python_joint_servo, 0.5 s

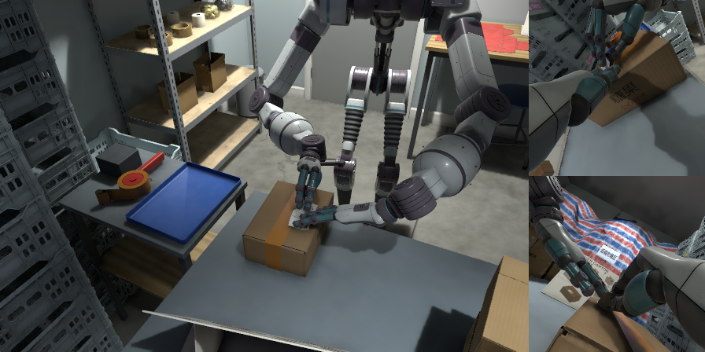R joints 47 31 -39 103 130 39 -98, 840 -138 139, 85 2 -53, 53 1 85, 0, tips 21 51 153, 30 65 155, 6 65 153. L joints 88 17 -61 51 101 -63 -77, 895 -23 67, 13 -20 -97, 2 98 -20, 39, tips 73 -128 92, 35 -181 114, 6 -193 122. Torso joints 451. Base. Camera 1673 34 913, -74 -26 -62, -29 96 -5
right.servo_j([0.817, 0.538, -0.685, 1.802, 2.270, 0.688, -1.712])
right.gripper.move(0.000)
right.move_thumb(0.021, 0.051, 0.153)
right.move_index(0.030, 0.065, 0.155)
right.move_middle(0.006, 0.065, 0.153)
left.servo_j([1.539, 0.291, -1.069, 0.897, 1.763, -1.092, -1.338])
left.gripper.move(0.039)
left.move_thumb(0.073, -0.128, 0.092)
left.move_index(0.035, -0.181, 0.114)
left.move_middle(0.006, -0.193, 0.122)
torso.move(0.451)
base.move(0.000, 0.000, 0.000)

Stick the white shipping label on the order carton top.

right.servo_j([0.824, 0.540, -0.686, 1.807, 2.282, 0.691, -1.721])
right.move_thumb(0.021, 0.048, 0.153)
right.move_index(0.029, 0.068, 0.155)
right.move_middle(0.006, 0.069, 0.153)
left.servo_j([1.542, 0.284, -1.084, 0.888, 1.744, -1.090, -1.331])
left.gripper.move(0.023)
left.move_index(0.040, -0.175, 0.122)
left.move_middle(0.007, -0.187, 0.128)
